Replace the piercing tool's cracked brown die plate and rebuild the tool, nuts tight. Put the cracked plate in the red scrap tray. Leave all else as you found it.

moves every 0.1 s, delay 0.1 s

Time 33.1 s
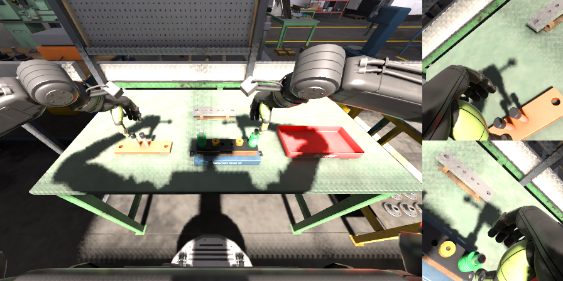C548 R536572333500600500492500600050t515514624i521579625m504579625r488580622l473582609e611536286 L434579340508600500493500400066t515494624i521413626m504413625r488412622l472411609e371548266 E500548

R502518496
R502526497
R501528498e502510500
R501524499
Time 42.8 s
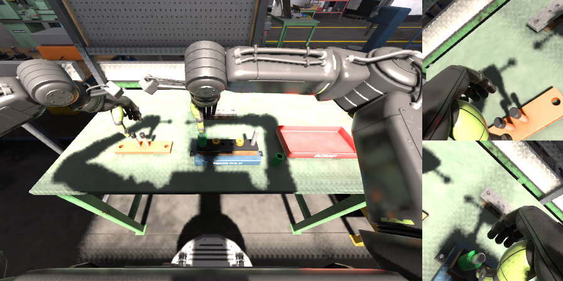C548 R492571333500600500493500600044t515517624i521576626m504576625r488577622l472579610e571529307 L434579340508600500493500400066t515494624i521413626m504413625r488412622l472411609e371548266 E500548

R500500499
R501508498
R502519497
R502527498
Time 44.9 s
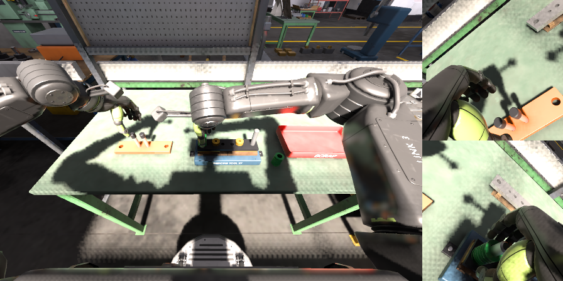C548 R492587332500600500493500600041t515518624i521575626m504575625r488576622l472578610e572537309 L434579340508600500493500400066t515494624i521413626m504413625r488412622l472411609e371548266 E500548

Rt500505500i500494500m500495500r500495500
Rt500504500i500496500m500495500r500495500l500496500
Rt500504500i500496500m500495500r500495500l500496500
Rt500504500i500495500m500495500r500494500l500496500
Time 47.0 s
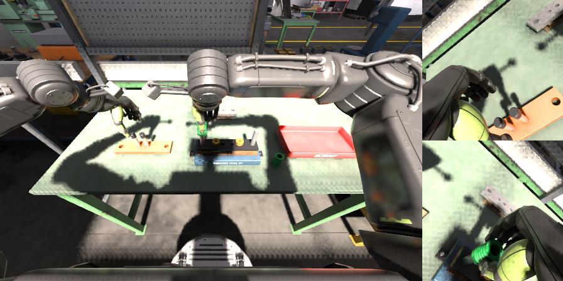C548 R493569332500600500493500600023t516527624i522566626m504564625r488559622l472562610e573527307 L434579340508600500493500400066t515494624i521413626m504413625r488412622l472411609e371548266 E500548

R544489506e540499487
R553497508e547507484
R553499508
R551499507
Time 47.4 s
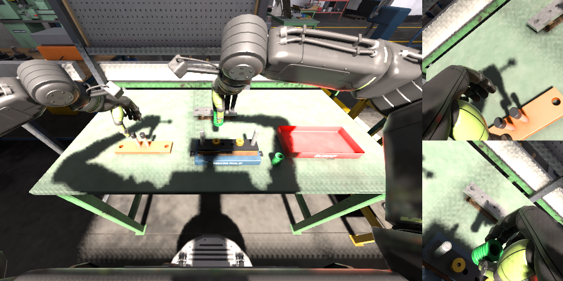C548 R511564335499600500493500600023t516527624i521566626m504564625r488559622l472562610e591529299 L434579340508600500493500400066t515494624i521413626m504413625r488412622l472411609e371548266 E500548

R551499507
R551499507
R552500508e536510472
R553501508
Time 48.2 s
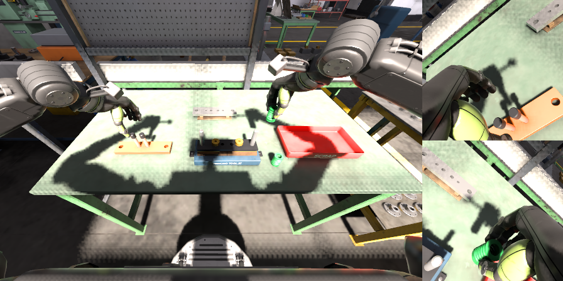C548 R553570342500600500492500600022t516528624i521566626m504564625r488559622l472562610e619542277 L434580340508600500493500400066t515494624i521413626m504413625r488412622l472411609e371548266 E500548

R511547501
R505547499e506515492
R502544498501500500500
R501535499
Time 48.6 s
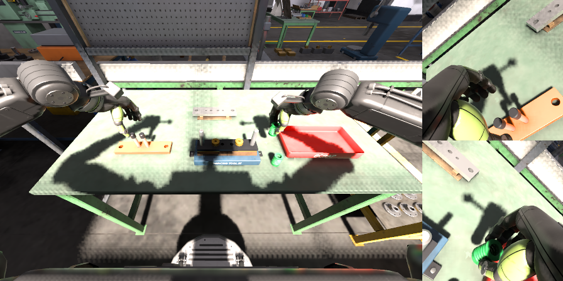C548 R558589342500600500492500600022t516528624i521566626m504564625r488559622l472562610e622549273 L434579340508600500493500400066t515494624i521413626m504413625r488412622l472411609e371548266 E500548

R500525499
R500513499
hold
hold
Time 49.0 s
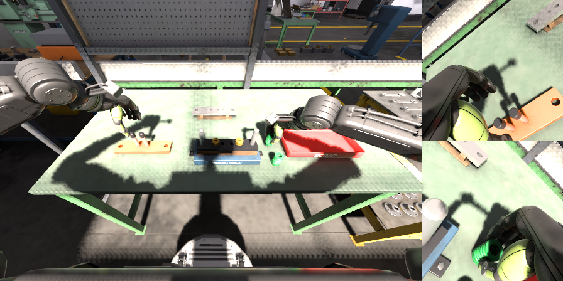C548 R558599343500600500493500600022t516528624i521566626m504564625r488559622l472562610e623552272 L434579340508600500493500400066t515494624i521413626m504413625r488412622l472411609e371548266 E500548

hold
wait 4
R499500499
R499502499
R500504499
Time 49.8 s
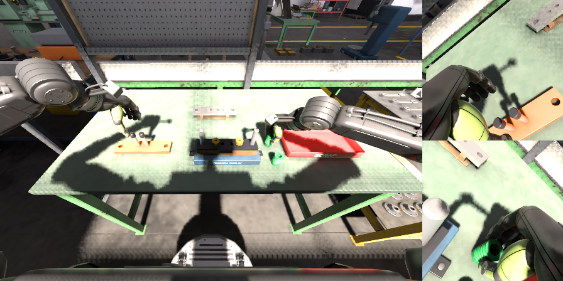C548 R558599343500600500493500600022t516528624i521566626m504564625r488559622l472562610e623552273 L434579340508600500493500400066t515494624i521413626m504413625r488412622l472411609e371548266 E500548

R500504499
R500504499
R500505499
R500505499
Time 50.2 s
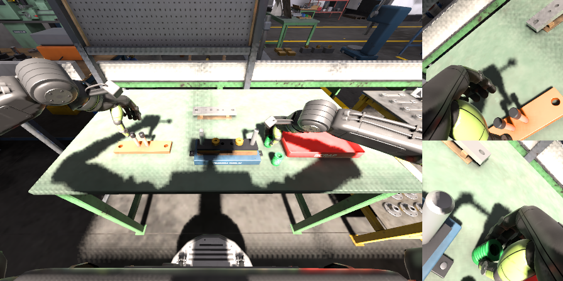C548 R558602343500600501493499600022t516527624i521566626m504564625r488559622l472562610e623553273 L434579340508600500493500400066t515494624i521413626m504413625r488412622l472411609e371548266 E500548

R500499499
hold
hold
hold
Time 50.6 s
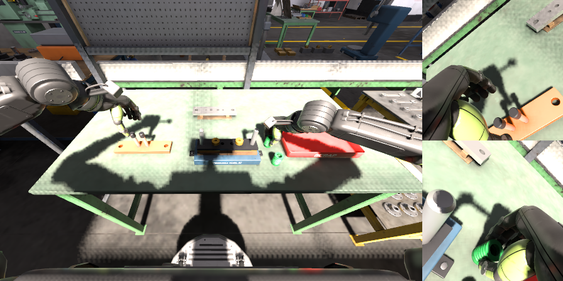C548 R558602343500600501493499600022t516527624i521566626m504564625r488559622l472562610e623553273 L434579340508600500493500400066t515494624i521413626m504413625r488412622l472411609e371548266 E500548

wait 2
Rt501514496i499490497m500496499
R501500499t501506499i499496499m500498500
Rt500499500i500501500m500501500r500501500l500501500
R500499499t500497500i500503500m500503500r500503500l500503500
Rt500496500i500505500m500505500r500505500l500505500
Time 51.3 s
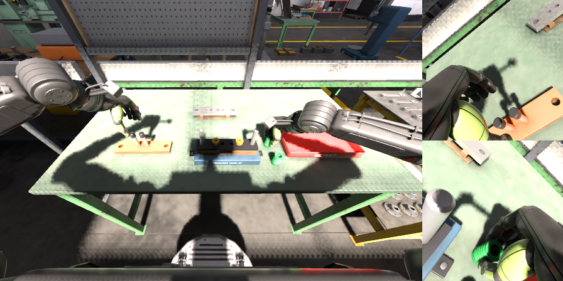C548 R558602343500600501493499600025t516526625i521567626m504565625r488560622l472562610e623553273 L434579340508600500493500400066t515494624i521413626m504413625r488412622l472411609e371548267 E500548

R500496499t500490500i500510500m500512500r500515500l499516500
R500486499t500492500i500508500m500510500r500515500l500512500
R500474499t499495500i500504500m500506500l501510499
R499461499500499500500
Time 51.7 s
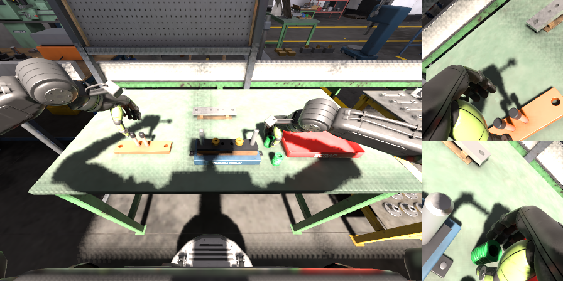C548 R558598343500600500493500600044t516517625i521577626m504576625r488575622l472576610e622551273 L434579340508600500493500400066t515494624i521413626m504413625r488412622l472411609e371548266 E500548

R496451499
R489447497
R481452493t500501500e488476514
R467467488
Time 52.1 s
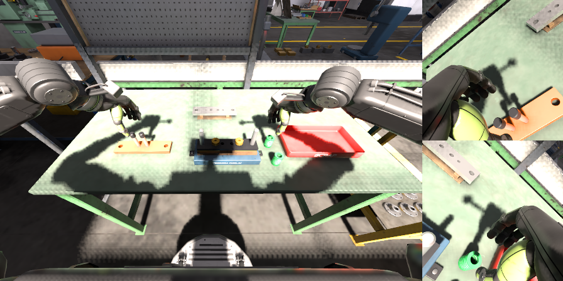C548 R554578342500600500492500600045t515517625i521576626m504576625r488577622l473579609e619543277 L434579340508600500493500400066t515494624i521413626m504413625r488412622l472411609e371548266 E500548

R456483484500499500500
R450493482
R450499482
R459512484
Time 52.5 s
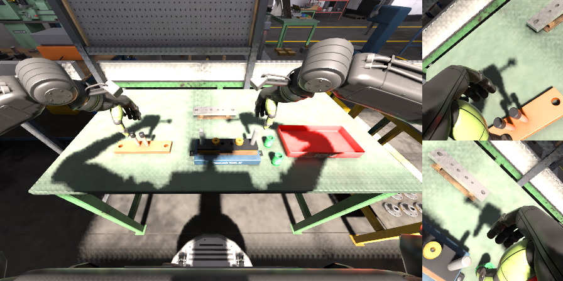C548 R535571335500600500491500600044t515517625i521576626m504576625r488577622l473579609e608537289 L434579340508600500493500400066t515494624i521413626m504413625r488412622l472411609e371548266 E500548

R471524488
R486528493499499501500e491508509
R496525497
R501514499
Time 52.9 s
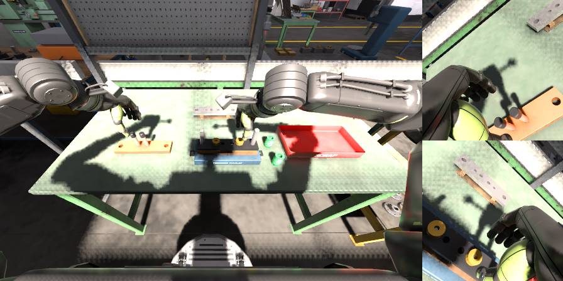C548 R525581331500600499490501600044t515517625i521576626m504576625r488577622l473579609e603540294 L434579340508600500493500400066t515494624i521413626m504413625r488412622l472411609e371548266 E500548

hold
hold
R501499499
hold
hold
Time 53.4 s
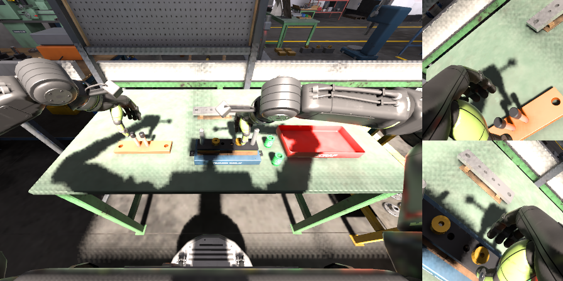C548 R525584331500600499490501599044t515517625i521576626m504576625r488577622l473579609e604541294 L434579340508600500493500400066t515494624i521413626m504413625r488412622l472411609e371548266 E500548

hold
R502500499
hold
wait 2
R500505499t500503500i500498500m500499500r500497500l500497500
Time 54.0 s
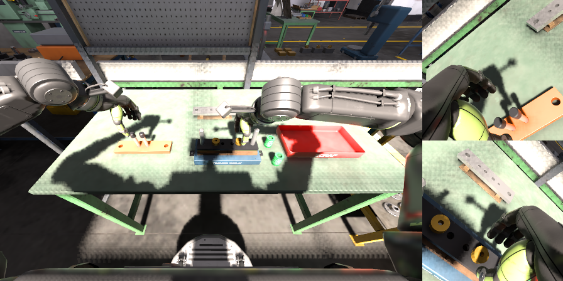C548 R525584331500600499490501599044t515517625i521576626m504576625r488577622l473579609e604541294 L434579340508600500493500400066t515494624i521413626m504413625r488412622l472411609e371548266 E500548

R500512500501501500500t500509499i500495499m500498500
R500514500t500503500i500497500m500499500
R500512499500500500500t501509498i500495499m500497499
R501507499t500497500i500501500m500498500
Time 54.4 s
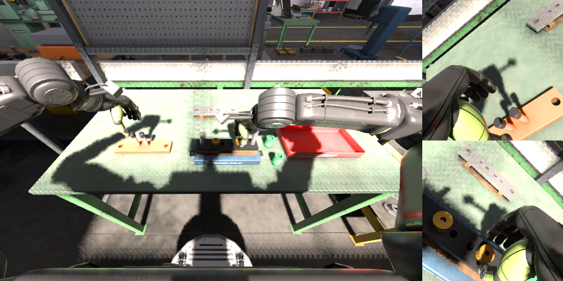C548 R525589332500600500491500600034t515524624i521572625m504575625r488574622l473576609e604544295 L434579340508600500493500400066t515494624i521413626m504413625r488412622l472411609e371548266 E500548

Ri500501500
hold
hold
hold
R500501499
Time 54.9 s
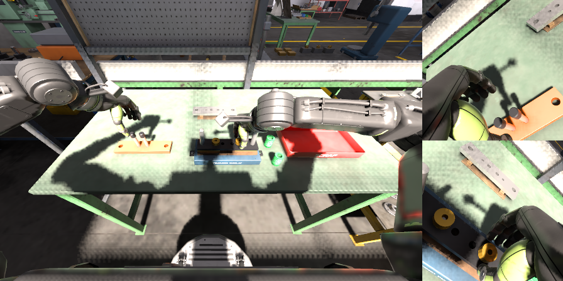C548 R525590332500600500491500600037t515521624i521573625m504573625r488574622l473576609e604544295 L434579340508600500493500400066t515494624i521413626m504413625r488412622l472411609e371548266 E500548

R500503499
R501503499
R501503499
R501503499
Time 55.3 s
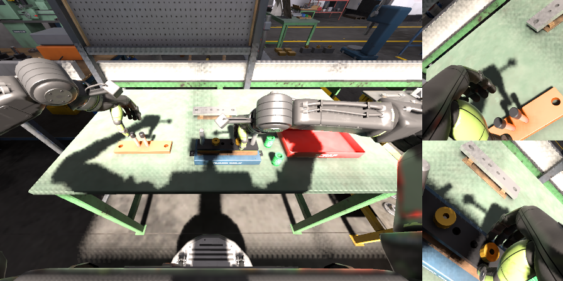C548 R525592332500600500491500600037t515521624i521573625m504573625r488574622l473576609e604545295 L434579340508600500493500400066t515494624i521413626m504413625r488412622l472411609e371548266 E500548

R500504499
R501499499
hold
hold
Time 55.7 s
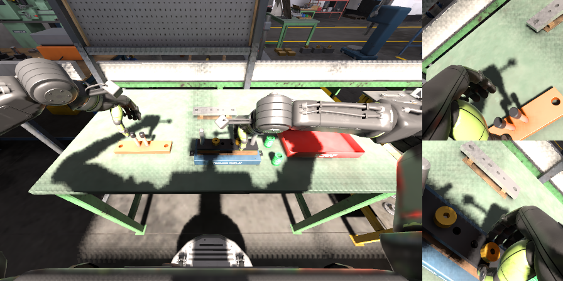C548 R525592332500600500491500600038t515520624i521573625m504573625r488574622l473576609e604546295 L434579340508600500493500400066t515494624i521413626m504413625r488412622l472411609e371548266 E500548

hold
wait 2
R500497499
R500495499501500500500
hold
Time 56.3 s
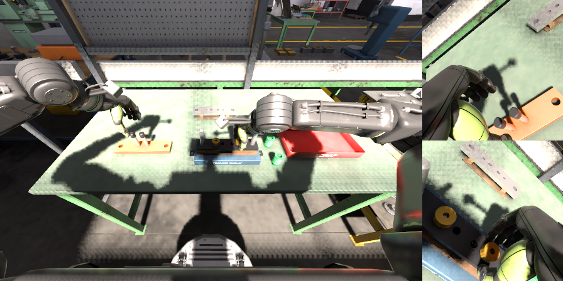C548 R525591332500600500491500600038t515520624i521573625m504573625r488574622l473576609e604545295 L434579340508600500493500400066t515494624i521413626m504413625r488412622l472411609e371548266 E500548

hold
hold
Rt500504500i500496500m500495500r500494500l500494500
hold
Rt500504500i500495500m500495500r500494500l500495500
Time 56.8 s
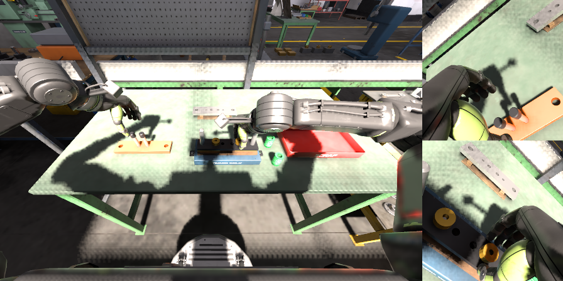C548 R525591332500600501491499600032t515523624i521570625m504569625r488570622l472572609e604545295 L434579340508600500493500400066t515494624i521413626m504413625r488412622l472411609e371548266 E500548

Rt500503500i500495500m500495500r500494500l500495500
Rt500503500i500495500m500495500r500494500l500495500
Rt500503500i500495500m500495500r500494500l500495500
Rt500504500i500495500m500495500r500494500l500495500
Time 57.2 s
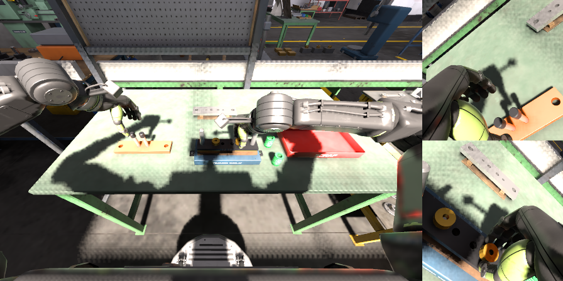C548 R525591332500600501491499600024t515526624i521565626m504564625r488563622l472566609e604545295 L434579340508600500493500400066t515494624i521413626m504413625r488412622l472411609e371548266 E500548

Rt500501500i500499500m500499500l500495500
Rt501513497i499494498m500497498
Rt502525492i499487496m501494497
Rt503533487i499483494m501491496
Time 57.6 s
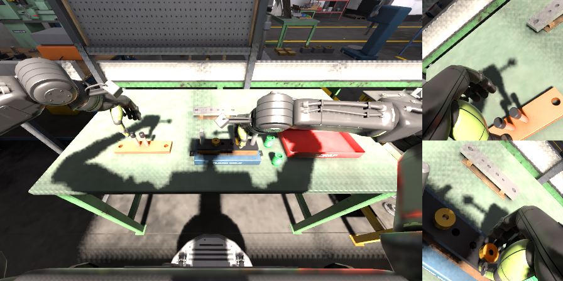C548 R525591332500600501491499600021t515528624i521564625m504563625r488559622l472561609e604545295 L434579340508600500493500400066t515494624i521413626m504413625r488412622l472411609e371548266 E500548

Ri499483493
Rt503532487i499480493m500489496r500498500l500498500
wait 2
Rt504532487m501489496
R501499500
R501499500500491500500
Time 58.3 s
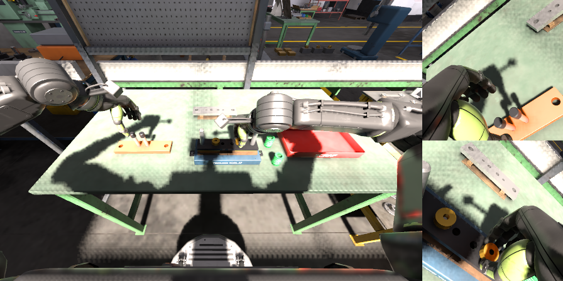C548 R525591332500600501491499600019t515528624i521563626m504563625r488557622l472559609e604545295 L434579340508600500493500400066t515494624i521413626m504413625r488412622l472411609e371548266 E500548

R501499499499476500500
R501499499499465500500
R501499499500462500500
R501499499500462501500
